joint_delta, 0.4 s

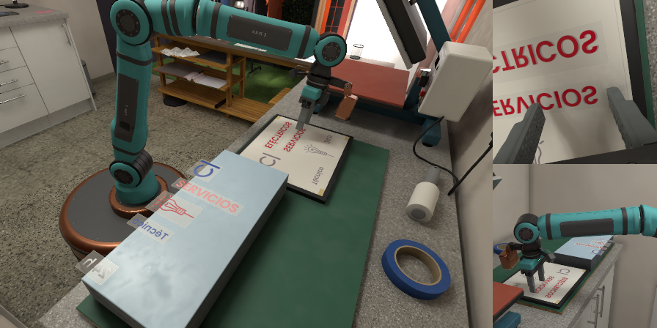R joints 0 10 88 -8 90 21, 732 -28 56, -13 -14 -98, 33 93 -17, 63. Camera 651 -794 474, -9 77 -63, 99 16 5

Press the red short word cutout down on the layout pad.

R514476534484446491500
